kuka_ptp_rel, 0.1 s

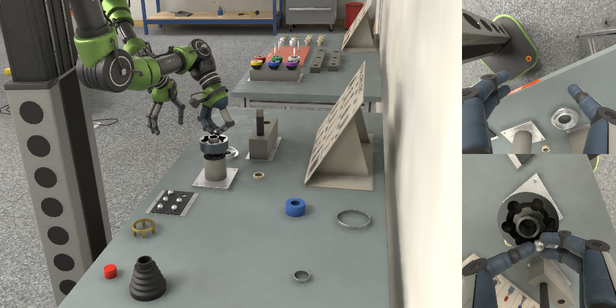R joints -62 3 86 -39 -96 -81, 322 91 138, 0 0 -100, -78 62 0, 6, tips 0 -14 128, 12 10 131, -12 9 130. L joints -58 -51 114 -39 -79 -60, 136 261 101, 0 0 -100, 65 76 0, 87, tips 0 53 145, 12 -51 147, -12 -51 147. Torso joints 837. Base. Camera 524 -1303 706, -11 91 -41, 99 10 -5

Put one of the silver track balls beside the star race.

R: PTP_REL {A1 -0.04, A2 0.03, A3 -0.10, A4 0.00, A5 0.02, A6 0.07}
R: GRIP(0.0)
L: PTP_REL {A1 0.17, A2 -0.02, A3 -0.01, A4 -0.05, A5 0.11, A6 -0.10}
L: GRIP(87.4)
